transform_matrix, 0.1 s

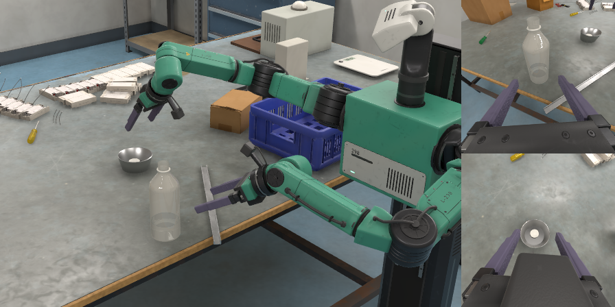R 333 -668 156, -1 -61 -79, -100 -6 6, 70. L 432 -256 127, 39 -78 -50, -89 -45 0, 80. Camera 1321 801 930, -60 -66 -44, -75 67 1
right matrix: 0.086 -0.996 -0.008 0.333 -0.787 -0.063 -0.613 -0.668 0.610 0.059 -0.790 0.156; gripper: 0.070
left matrix: 0.225 -0.894 0.388 0.432 -0.443 -0.449 -0.776 -0.256 0.868 0.003 -0.496 0.127; gripper: 0.080

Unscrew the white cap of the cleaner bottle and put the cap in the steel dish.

done
